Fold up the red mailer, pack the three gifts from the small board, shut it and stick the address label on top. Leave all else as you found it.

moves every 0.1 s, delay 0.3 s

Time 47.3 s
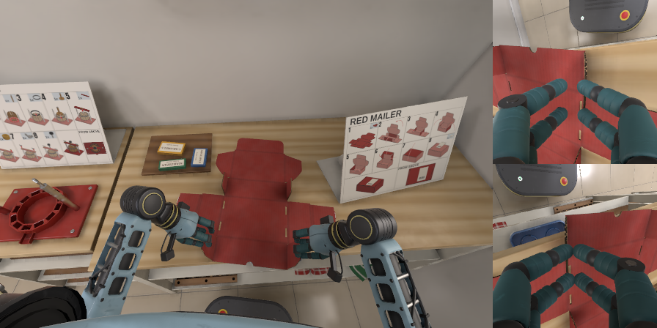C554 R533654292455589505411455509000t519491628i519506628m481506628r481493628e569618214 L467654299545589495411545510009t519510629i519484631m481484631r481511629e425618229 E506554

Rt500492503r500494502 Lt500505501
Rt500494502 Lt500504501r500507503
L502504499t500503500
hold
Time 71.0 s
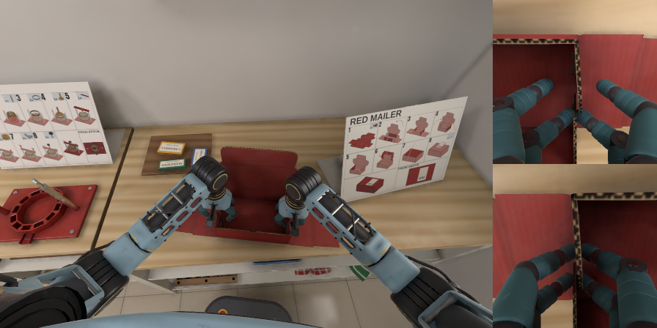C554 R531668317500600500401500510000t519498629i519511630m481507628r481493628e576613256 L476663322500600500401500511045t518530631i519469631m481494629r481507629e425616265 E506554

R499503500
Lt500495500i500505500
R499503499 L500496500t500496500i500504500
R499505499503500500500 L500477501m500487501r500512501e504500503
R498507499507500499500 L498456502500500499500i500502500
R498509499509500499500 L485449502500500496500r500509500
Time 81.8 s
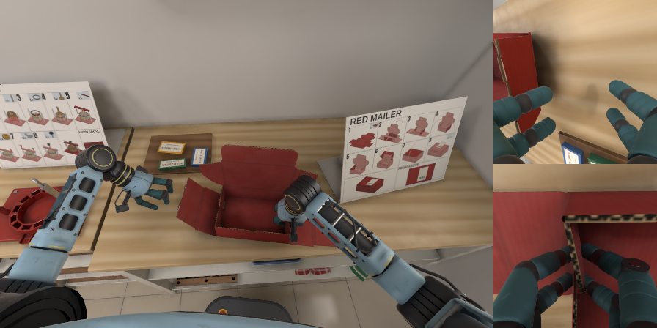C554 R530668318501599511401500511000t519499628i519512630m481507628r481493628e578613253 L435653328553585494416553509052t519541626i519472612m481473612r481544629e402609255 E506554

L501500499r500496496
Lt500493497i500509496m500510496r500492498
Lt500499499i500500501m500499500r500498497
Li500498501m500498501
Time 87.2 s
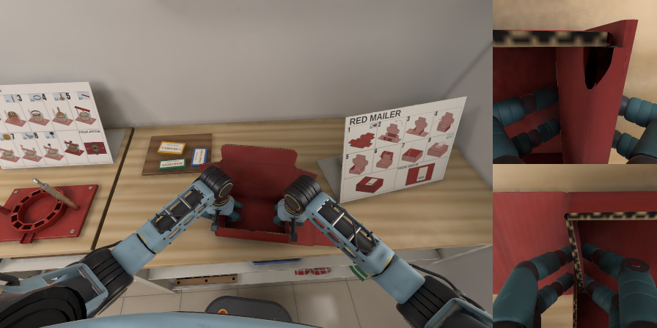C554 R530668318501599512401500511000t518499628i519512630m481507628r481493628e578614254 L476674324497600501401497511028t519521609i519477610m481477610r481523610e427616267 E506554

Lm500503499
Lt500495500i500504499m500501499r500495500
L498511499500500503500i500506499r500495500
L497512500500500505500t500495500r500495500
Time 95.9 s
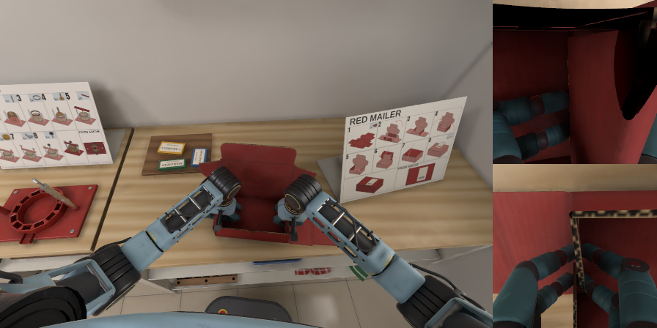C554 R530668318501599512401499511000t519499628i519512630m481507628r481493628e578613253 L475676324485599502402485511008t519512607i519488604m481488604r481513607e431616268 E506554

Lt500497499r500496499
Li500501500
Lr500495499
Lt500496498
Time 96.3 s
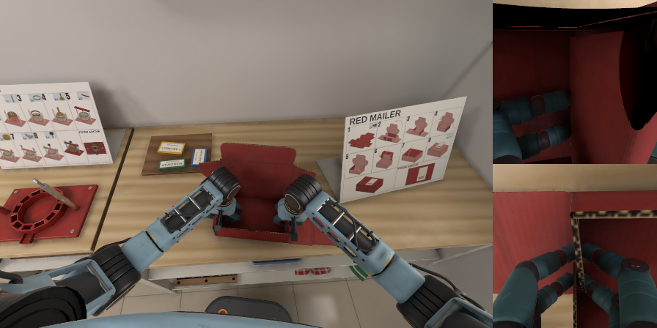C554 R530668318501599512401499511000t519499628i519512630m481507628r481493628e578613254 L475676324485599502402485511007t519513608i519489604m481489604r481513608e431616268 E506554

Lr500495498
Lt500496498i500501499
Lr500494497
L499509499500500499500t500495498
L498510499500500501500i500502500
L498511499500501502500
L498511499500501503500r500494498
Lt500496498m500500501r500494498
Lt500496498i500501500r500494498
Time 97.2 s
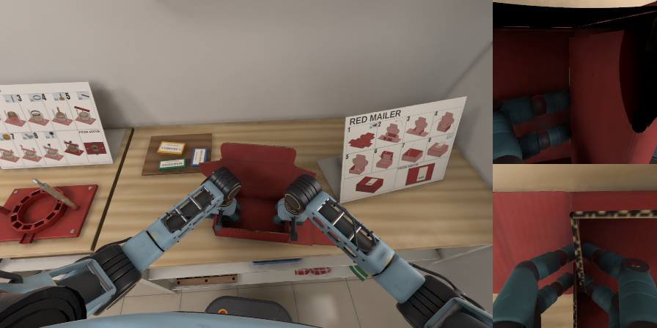C554 R530668318501599512401499511000t519499628i519512630m481507628r481493628e578613254 L475676324484599502402484510006t519512607i519490604m481490604r481512607e431616269 E506554

Lm500500502
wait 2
R499503500 L500503499500500498500m500500503
R499504500 L500497499499500496500i500501501r500495497
L500496499495500494500
L501497498492500492500m500499503
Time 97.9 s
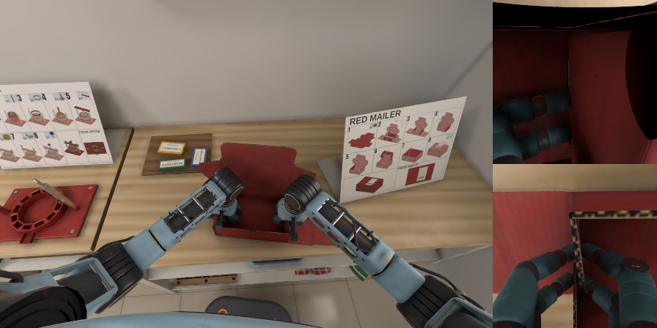C554 R530668319501599512401499511000t519499628i519512630m481507628r481493628e578613254 L475676325481598502402481511004t519511607i519490603m481490603r481511607e432616269 E506554

L501499498
L500502499494500494500i500502499r500494496
L500505499m500499501
L499507499t500495495i500502498r500493495
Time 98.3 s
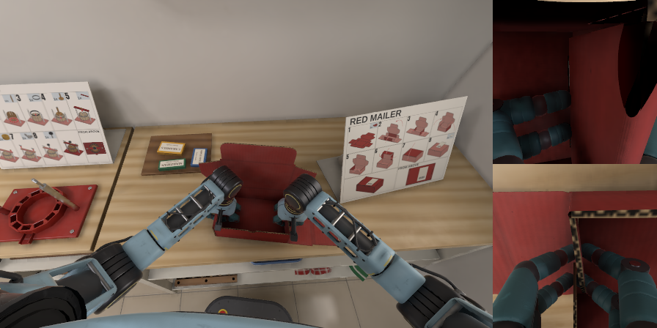C554 R530668318500599511401499511000t519499628i519512630m481507628r481493628e578613253 L475676324484599499402484511005t519511608i519490605m481490605r481512608e431616269 E506554

L499508499r500492495
L499510499497499497500m500499501
L499512499t500495495r500492495
L499513499t500494495i500502498m500498501r500492494
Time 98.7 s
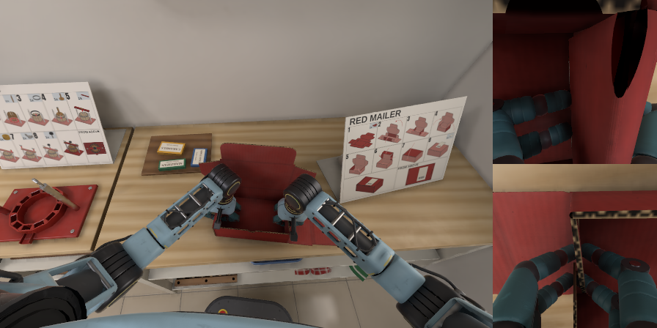C554 R530668318501599512401499511000t519499628i519512630m481507628r481493628e578613253 L475676324486599497402486512006t519512608i519490605m481490605r481513608e431616269 E506554

L499513499r500491494
Lt500494495i500501498
hold
hold
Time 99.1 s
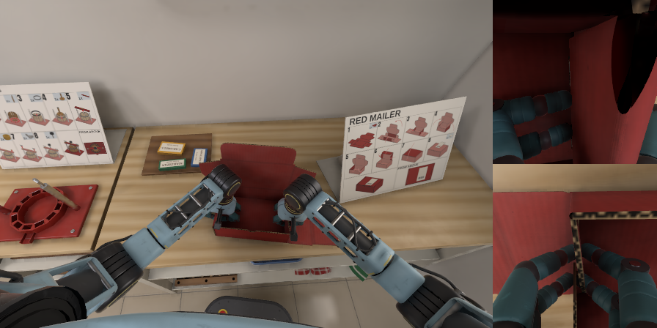C554 R530668319501599512401499511000t519499628i519512630m481507628r481493628e578613254 L475676324486599498402486512005t519512607i519491604m481490604r481512607e432616270 E506554

L499505500500500495500t500502497i500493502m500489504r500499497
L500499501503500493500t500505497i500489503m500486505r500501497
L500495500503500491500t500506498i500489504m500484506r500502498
L499492499501500490500t500505500i500493504m500484507r500503499
L499493498500500491500t500503501i500495504m500486506r500503500
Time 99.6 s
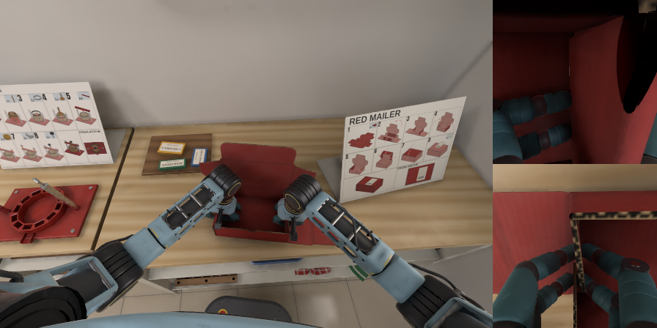C554 R530668319500599512401499511000t519499628i519512630m481507628r481493628e578613254 L475676325485599498402486512008t519513607i519489604m481489604r481513607e432616270 E506554

Lt500501501i500499502m500491504r500503500
Lt500500502m500500501r500503502
Lm500504498
Lt500500501m500506498r500502502
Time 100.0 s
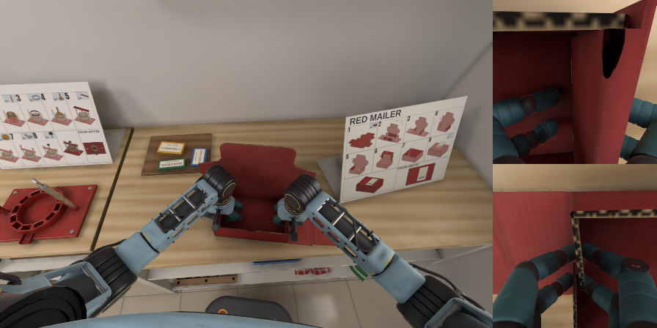C554 R530668318500599511401499511000t519499628i519512630m481507628r481493628e578613253 L476674324493600501401493512026t519521607i519479608m481474610r481517607e428616266 E506554

hold
hold
hold
L499501500
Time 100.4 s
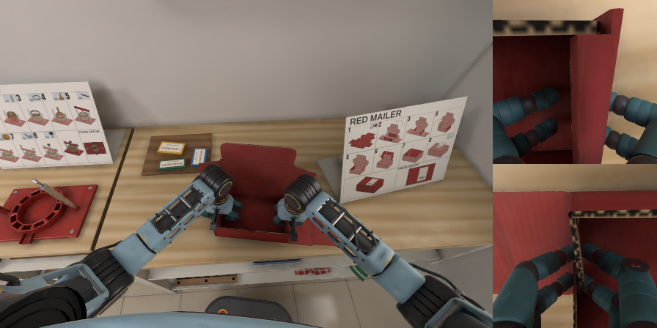C554 R530668318501599511401499511000t519499628i519512630m481507628r481493628e578613253 L476674324496600500401496512026t519521609i519479609m481476610r481520608e428616266 E506554

L498501499
hold
hold
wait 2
L499500499501500504500t500495500i500505500m500505500r500495500
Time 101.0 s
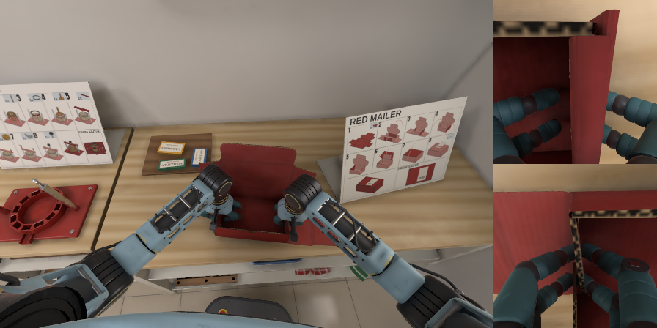C554 R530668318501599511401499511000t519499628i519512630m481507628r481493628e578613253 L475674323496600500401496512026t519521609i519479609m481479609r481521609e427616266 E506554

L498501498501500508500
L498501498501500508500i500505500m500505500r500495500
Lt500497498i500505498m500505497r500495498
L499502500t500499500i500501500m500501500r500499500
L499505500
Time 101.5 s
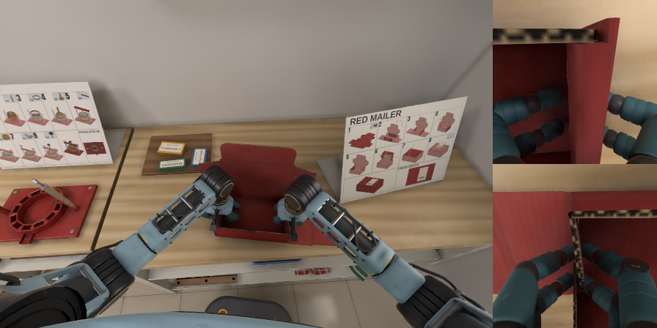C554 R530668318501599511401499511000t519499628i519512630m481507628r481493628e578613253 L475674323492600501401492512018t519517609i519483609m481483609r481517609e428616266 E506554

L499507500
L499508500
L499510500
L499511499
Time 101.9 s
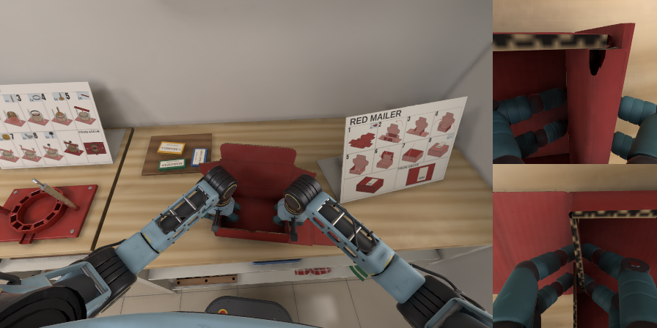C554 R530668318501599511401499511000t519499628i519512630m481507628r481493628e578613253 L474674323488599501401488511014t519515609i519485609m481485609r481515609e429616267 E506554

L498513499
L497514500
L496515500i500498503
L496517500m500497504
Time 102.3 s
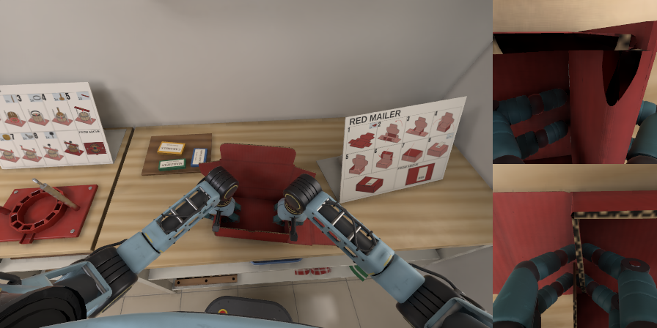C554 R530668319500599512401499511000t519499628i519512630m481507628r481493628e578613254 L475675324488599502401488511013t519515609i519486607m481486608r481515609e429616267 E506554

L495518500i500496505m500496505
L494519500i500495507m500495507
L494519500i500494508m500493508
Li500493509m500492509r500498500
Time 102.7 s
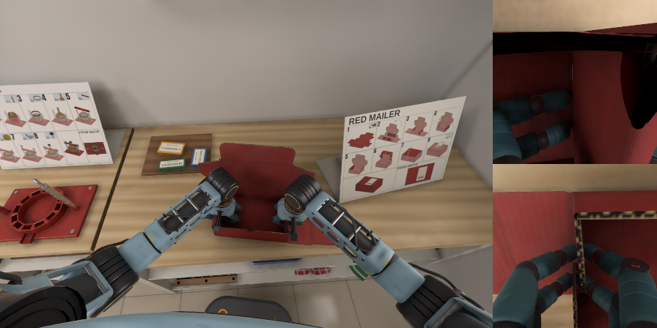C554 R529668319500599512401499511000t519499628i519512630m481507628r481493628e577613254 L475676324488599502401488511011t519516609i519488604m481488605r481516609e429616268 E506554

Lt500499500i500492510m500491510
Li500491511
Li500490512m500489511
Li500489513m500488512r500497500
Lt500498500i500488513m500487513
Li500487514m500486513
R499501503 L499502502i500485514m500484513
Lt500499499i500484514m500483514
Li500483514m500482514r500497499
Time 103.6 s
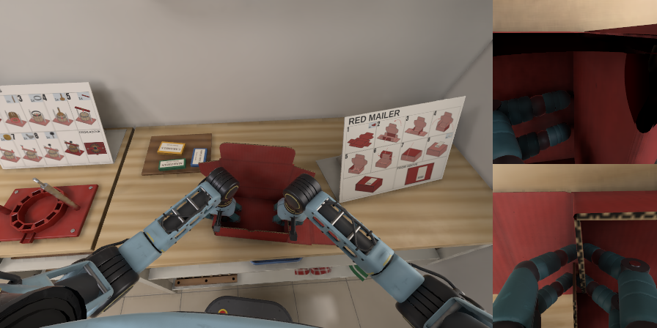C554 R529668319500599512401499511000t518499628i519512630m481507628r481493628e577614255 L475676325488599502401488511011t519516609i519489605m481489605r481516610e429616269 E506554

R499501502 L500505502i500483512r500498498
Lm500483510
Lt500501500i500484509
L500507501t500499501i500495504m500495504r500499500
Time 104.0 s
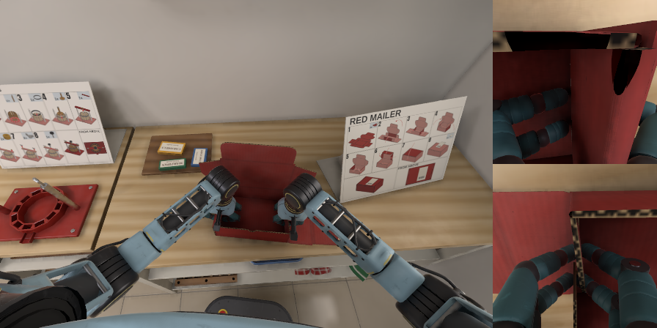C554 R530668319501599511401499511000t519499628i519512630m481507628r481493628e578613254 L476675324488599501401488511013t519515609i519486609m481486609r481515610e430616268 E506554

R500503501 L499504500i500496503m500496503
L498501499500499502500r500498500
R500503501 Lm500496502
Lt500499499i500497502m500497502r500498499
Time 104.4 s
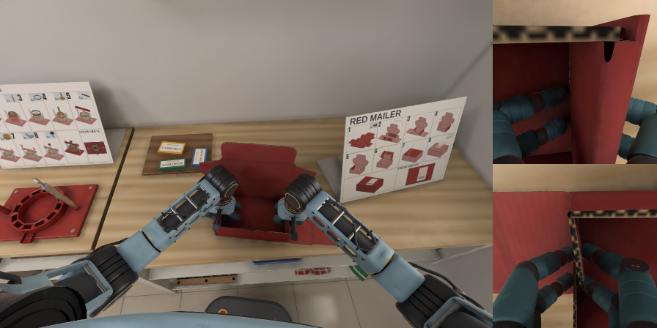C554 R530668319501599512401499511000t519499628i519512630m481507628r481493628e578613254 L476674324489599502401489512014t519515609i519485611m481485611r481514609e430616268 E506554

Li500498501m500498501
Lm500499501
Li500499500m500499500
Lm500500499
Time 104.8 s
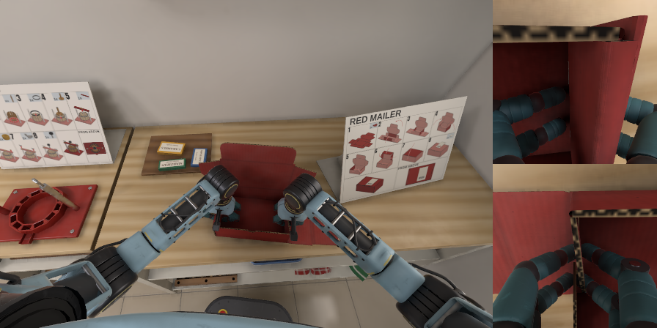C554 R530668318501599511401499511000t519499628i519512630m481507628r481493628e578613253 L475674324488599502401488511014t519514609i519484612m481483612r481514610e429616267 E506554

Li500500499m500501499
L500501500i500501499
L500502500m500502499
L500504500t500501500i500501499
L500506500t500501501i500502499
L499508500m500501499
L499510500
L498512500
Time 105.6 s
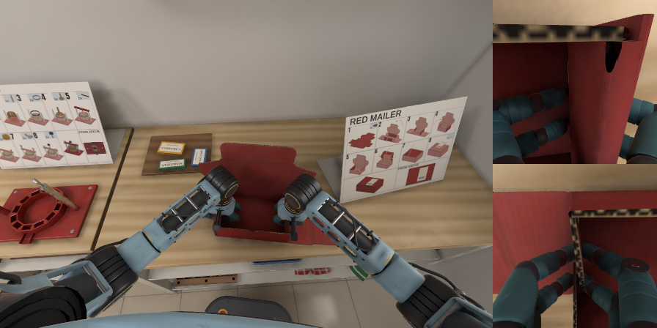C554 R530668318501599511401499511000t519499628i519512630m481507628r481493628e578613253 L475674324488599501401488511013t519514609i519485610m481485610r481513609e430616267 E506554

L498513500t500499499m500500501
hold
Li500499503m500499503
Li500498504m500498504
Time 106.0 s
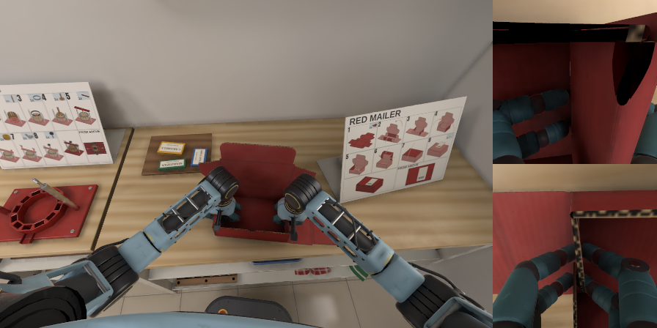C554 R530668319500599512401499511000t519499628i519512630m481507628r481493628e578613254 L475675324488599502401488511011t519515610i519487607m481487607r481514609e430616268 E506554

Li500497505m500497505
Lt500498500i500496506m500497506
Lm500496506
L496507500t500503500i500490507m500491507r500502500
R499503501500500500500 L497499500499500499500i500489507m500489507r500502499
L497484500t500503499i500487507m500488507r500503499
L499463500499500498500i500487507m500487507
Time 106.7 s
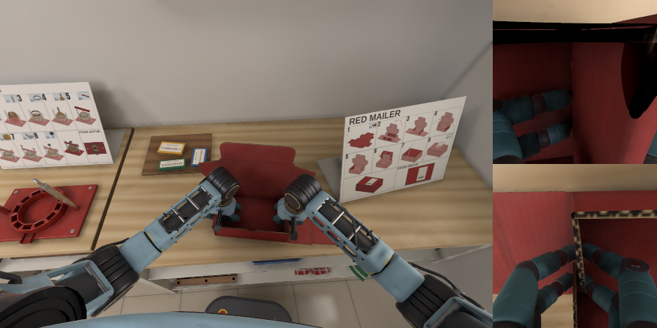C554 R530668319500599512401499511000t519499628i519512630m481507628r481493628e577613254 L475676324488599502401487511010t519515610i519489606m481488606r481515609e430616268 E506554

L497445500i500490505
L491437500i500501499m500501499r500500501
L487444500500500499500i500505497m500505497
L488462500i500506496m500506496
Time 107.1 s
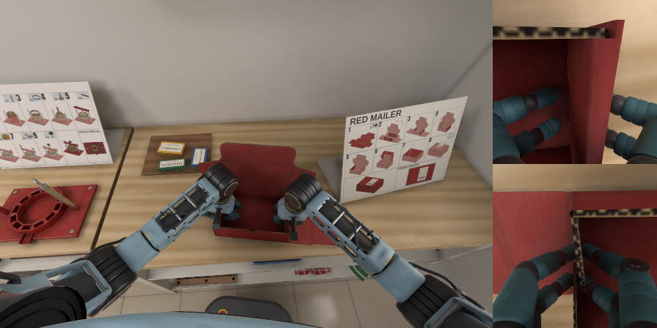C554 R530668318500599511401499510000t519499628i519512630m481507628r481493628e578613253 L475670324489599501401489511025t519518609i519477613m481477613r481518608e429616267 E506554

hold
L497492500
hold
hold
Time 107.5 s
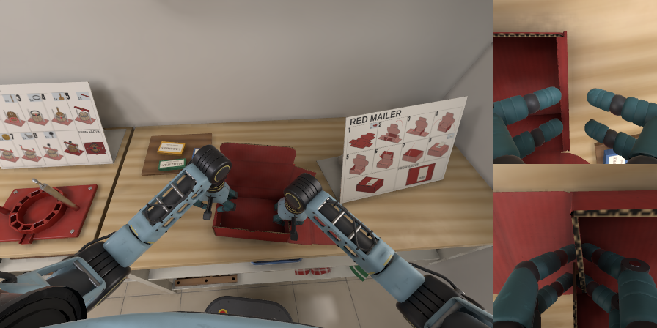C554 R530668319500599511401499510000t519499628i519512630m481507628r481493628e578613253 L472654324490599502401490511021t519518609i519481610m481481610r481518609e426615269 E506554

hold
L499505500
L498509500
L498512500
L499512500
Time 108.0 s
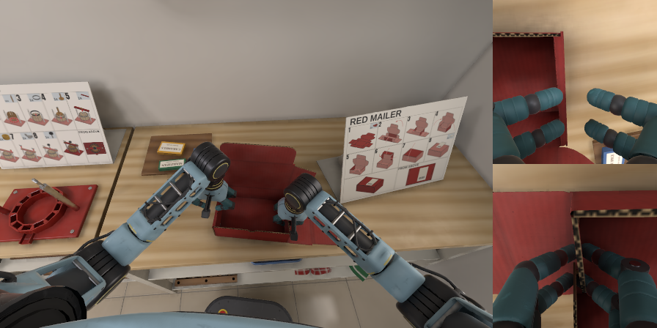C554 R530668318500599511401499510000t519499628i519512630m481507628r481493628e578613253 L471653324490599501401490511020t519518609i519482609m481482609r481518609e425614269 E506554

L499511500
L500511499
L499512499m500498502
L499513499i500497504
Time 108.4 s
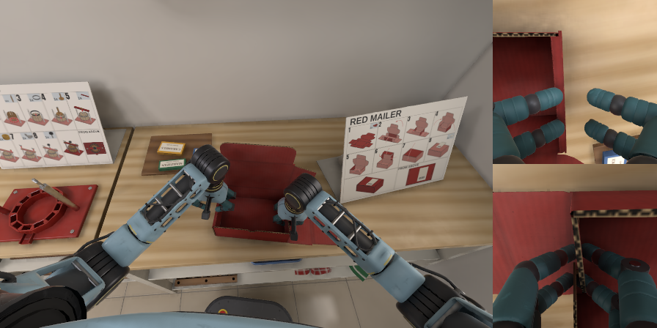C554 R530668318500599511401499510000t519499628i519512630m481507628r481493628e578613253 L471655324490599501401490511020t519518609i519482609m481482609r481518609e425615269 E506554

L498513499i500495505m500495505
Li500494507m500494507
Li500493508m500492508
Li500491510m500491509
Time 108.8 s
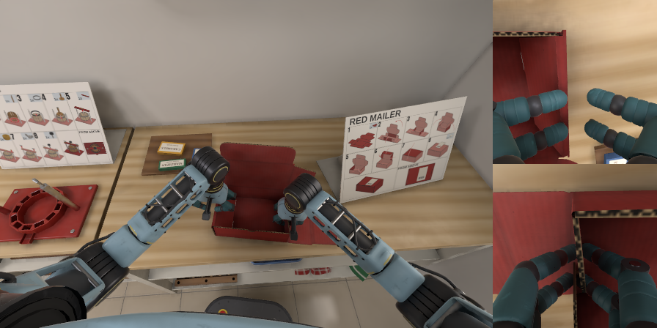C554 R530668319500599512401499510000t519499628i519512630m481507628r481493628e578613254 L471657324491600501401490511016t519518609i519486604m481486605r481518609e425615269 E506554

Li500490511m500489510
Li500489511m500488511
Li500488512m500487511
Li500487512m500486512
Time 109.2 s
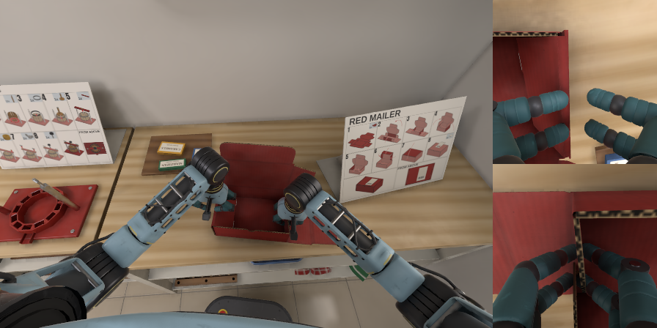C554 R530668319500599512401499510000t519499628i519512630m481507628r481493628e578613254 L471657325491600501401491511015t519518609i519487604m481487604r481518609e425615269 E506554

L500509499t500506501i500479511m500478511r500506500
L508500498499500498500t500509503i500472512m500472512r500509502
L517493497499501494500i500470512m500470511
L524500497499501492500i500469511m500469510
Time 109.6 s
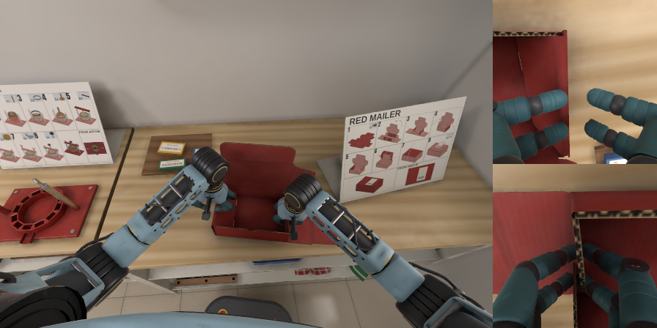C554 R530668319500599512401499511000t519499628i519512630m481507628r481493628e578613254 L471657325491600502401491510017t519518609i519486605m481486606r481518609e425615269 E506554

L524513497499501493500i500473507m500473507
L515522498i500499498m500499498
L507527498i500504495m500507494
L502528498t500498499i500501500m500502500r500498499
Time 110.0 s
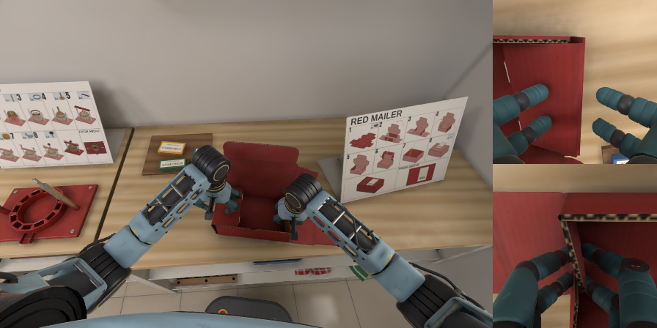C554 R530668319500599511401499510000t518499628i519512630m481507628r481493628e578613253 L476656323497600500401497511046t519527611i519465617m481466617r481526611e426615268 E506554

L501526499t500493497i500508500m500506501r500489495
L501524499t500495498i500505501r500492497
L501521500i500506498m500505498r500496498
L501516499t500498498i500507493m500508493r500497498
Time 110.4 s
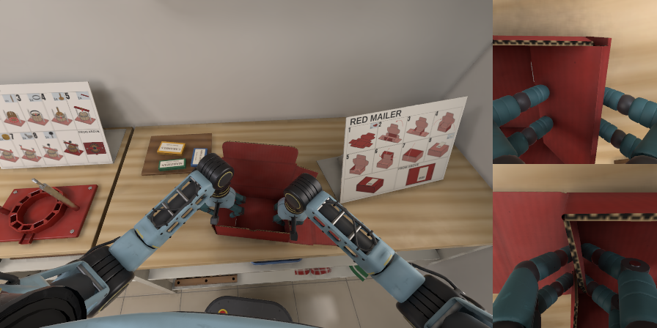C554 R530668319500599512401499511000t518499628i519512630m481507628r481493628e578613253 L479664323500600500401500511042t519526611i519468616m481469615r481526611e428616267 E506554

Lt500497498i500507494r500496498
Li500503496m500504496
Lt500499500i500499499m500499499r500498500
Lt500501500i500497500m500497500r500499500
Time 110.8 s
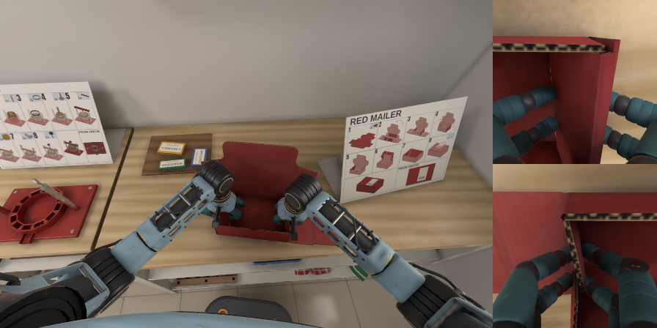C554 R530668319500599512401499511000t518499628i519512630m481507628r481493628e578613253 L479670323500600500401500511029t519521608i519476613m481476612r481521608e428616266 E506554

Lm500496501r500500501
Li500498501r500501501
Lt500501501
Lr500501501
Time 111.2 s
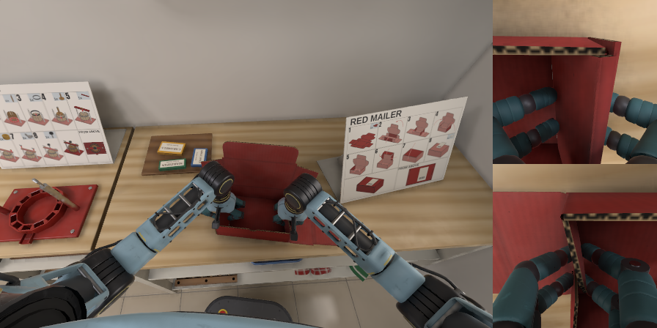C554 R530668319500599512401499511000t518499628i519512630m481507628r481493628e578613253 L479670323500600500401500511029t519521608i519476611m481476611r481520608e428616266 E506554

Li500499500
L500500500t500499500i500501500m500502500r500498500
Lt500494497i500509496m500510496r500491496
L498501500500500501500t500491495i500514492m500514493r500487492
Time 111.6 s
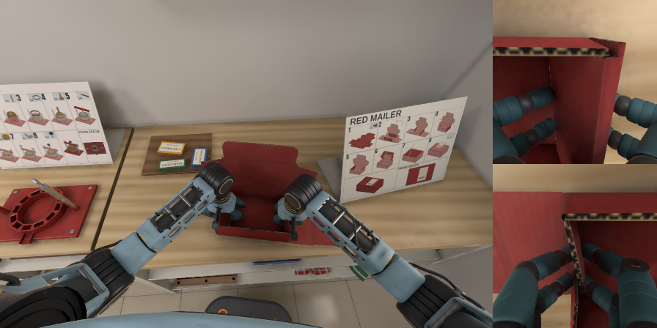C554 R530668319500599512401499511000t518499628i519512630m481507628r481493628e578613253 L479670323500600500401500511032t519523609i519475611m481474611r481522609e428616266 E506554

L498501500500500502500r500487492
L499501500t500490496i500509493m500509493r500485493
L500500500500500503500t500490496r500486494
L500500499501500503500t500491496i500505497m500505497r500487495
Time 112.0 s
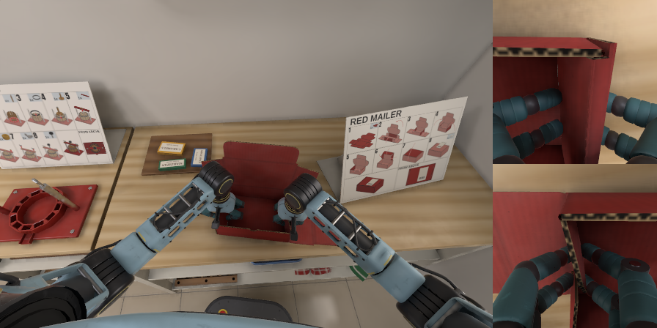C554 R530668318500599511401499511000t518499628i519512630m481507628r481493628e578613253 L478671323499600500401499511018t519518607i519483607m481483608r481517606e428616266 E506554

L500500499501500503500t500492497i500506498m500506498r500488495
L500501499501500503500t500493497i500506498m500507498r500489495
L500501499t500495498i500505498m500506498r500490495
L499501499500500503500t500497499i500502500m500503500r500494497
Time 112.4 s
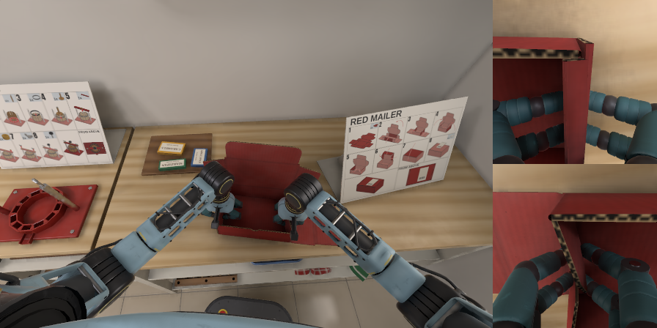C554 R530668318500599511401499510000t518499628i519512630m481507628r481492628e578613253 L477671323497600500401497511005t519509605i519488603m481488604r481509605e428616266 E506554

L499501499t500499500i500500502m500500501r500496498
L498502499500500503500i500498502m500498502r500498499
L497502500500500503500t500501500i500497502m500497502r500499499
L497503500500500503500i500496502m500496502r500500499
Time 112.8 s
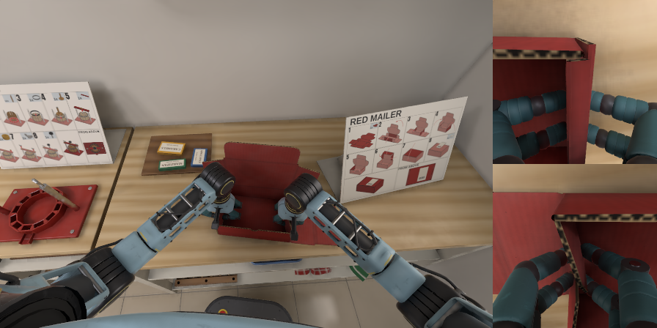C554 R530668319500599511401499510000t518499628i519512630m481507628r481492628e578613253 L476671323495600501401495511005t519509607i519488605m481488606r481508607e428616266 E506554

L497503500500501503500t500501501r500501501
L497502500t500501501i500498501r500502501
L497501500501500502500t500503502i500503502m500504501r500505503
Li500505502m500505501
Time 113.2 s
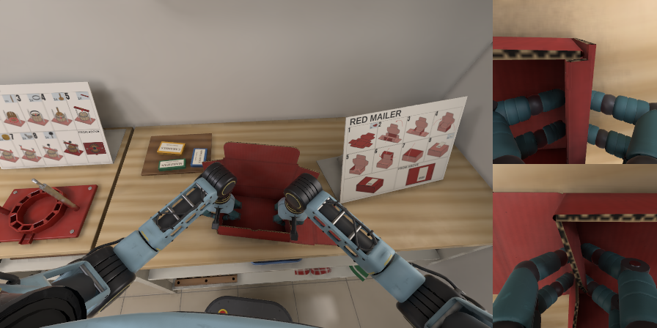C554 R530668319500599511401499510000t518499628i519512630m481507628r481492628e578613253 L476672323492600501401492510009t519510607i519484607m481484608r481508606e428616267 E506554

Li500505502m500505501
L499500499500500500500i500504501m500504500
Lm500503500
hold
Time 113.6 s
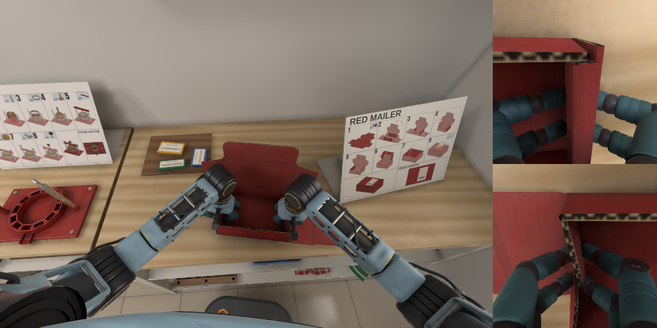C554 R530668319500599511401499511000t518499628i519512630m481507628r481493628e578613253 L475672324490599501401490511010t519512609i519486609m481486609r481512609e428616267 E506554

R499500500 L499500500
hold
Li500501499
R500500499 Li500500499
Lm500500499
